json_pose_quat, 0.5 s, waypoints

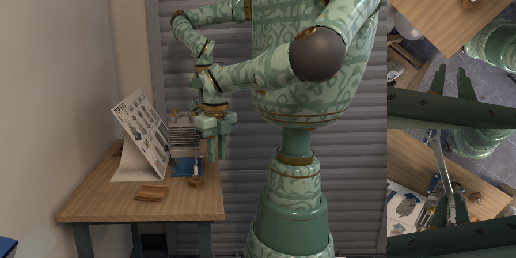R 283 -157 230, 0 -1 -100, -39 92 0, 14. L 351 127 161, 0 0 -100, -97 -24 0, 22. Base. Camera 624 828 485, -27 -91 -31, -95 30 -4
{"right": {"position": [0.283, -0.157, 0.230], "rotation": [0.000, 0.199, -0.980, 0.003], "gripper": 0.014}, "left": {"position": [0.351, 0.127, 0.161], "rotation": [0.001, 0.789, -0.615, 0.000], "gripper": 0.022}, "base": [0.000, 0.000, 0.000]}

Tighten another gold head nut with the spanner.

{"right": {"position": [0.289, -0.151, 0.231], "rotation": [0.002, 0.192, -0.981, 0.000], "gripper": 0.000}}
